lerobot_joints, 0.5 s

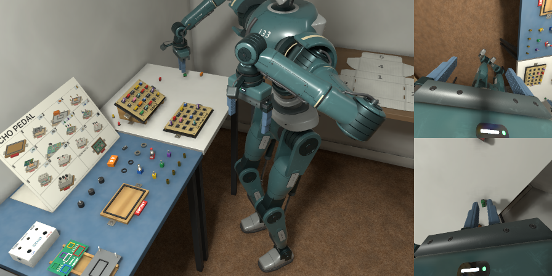R joints 82 100 -113 103 -97 59 -3, 271 -543 897, 1 -2 -100, 13 -99 2, 19. L joints 126 83 -93 127 -66 112 -105, 292 338 1209, 0 0 -100, 43 -90 0, 110. Torso joints 487. Base. Camera 618 1064 1817, -21 -73 -65, -95 31 -4
{"right_j1.pos": 82.0, "right_j2.pos": 100.5, "right_j3.pos": -113.5, "right_j4.pos": 103.1, "right_j5.pos": -97.5, "right_j6.pos": 58.6, "right_j7.pos": -2.6, "right_grip.pos": 17, "left_j1.pos": 125.8, "left_j2.pos": 82.7, "left_j3.pos": -93.3, "left_j4.pos": 127.5, "left_j5.pos": -66.0, "left_j6.pos": 112.2, "left_j7.pos": -105.1, "left_grip.pos": 100, "t1.pos": 487.4, "forward.pos": 0.0, "left.pos": 0.0, "turn_left.pos": 0.0}

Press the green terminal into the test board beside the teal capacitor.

{"right_j1.pos": 80.4, "right_j2.pos": 100.0, "right_j3.pos": -115.4, "right_j4.pos": 102.0, "right_j5.pos": -96.6, "right_j6.pos": 55.5, "right_j7.pos": -3.1, "right_grip.pos": 17, "left_j1.pos": 125.8, "left_j2.pos": 82.7, "left_j3.pos": -93.3, "left_j4.pos": 127.5, "left_j5.pos": -66.0, "left_j6.pos": 112.2, "left_j7.pos": -105.1, "left_grip.pos": 100, "t1.pos": 487.4, "forward.pos": 0.0, "left.pos": 0.0, "turn_left.pos": 0.0}
